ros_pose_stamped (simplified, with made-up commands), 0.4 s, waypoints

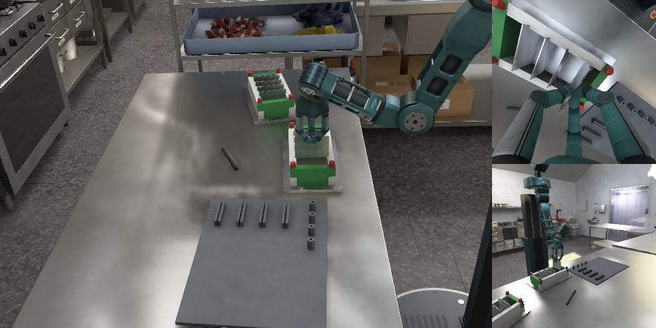R 450 -148 140, 0 -8 -100, -1 100 -8, 0, tips 0 -10 153, 6 3 151, -6 3 152. Base. Camera 490 1200 953, 9 -83 -55, -100 -7 -6
pose: {position: {x: 0.4503, y: -0.1478, z: 0.1395}, orientation: {x: -0.006, y: 0.999, z: -0.040, w: 0.001}}
gripper: {position: 0.0000}
thumb: {thumb_x: 0.0000, thumb_y: -0.0100, thumb_z: 0.1530}
index: {index_x: 0.0057, index_y: 0.0033, index_z: 0.1515}
middle: {middle_x: -0.0059, middle_y: 0.0034, middle_z: 0.1518}
base: {forward: 0.0000, left: 0.0000, turn_left: 0.000}

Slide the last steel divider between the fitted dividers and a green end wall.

pose: {position: {x: 0.4506, y: -0.1490, z: 0.1365}, orientation: {x: -0.007, y: 0.999, z: -0.040, w: 0.001}}
thumb: {thumb_x: 0.0000, thumb_y: 0.0047, thumb_z: 0.1452}
index: {index_x: -0.0080, index_y: -0.0050, index_z: 0.1420}
middle: {middle_x: 0.0099, middle_y: -0.0059, middle_z: 0.1408}
base: {forward: -0.0003, left: 0.0000, turn_left: -0.001}
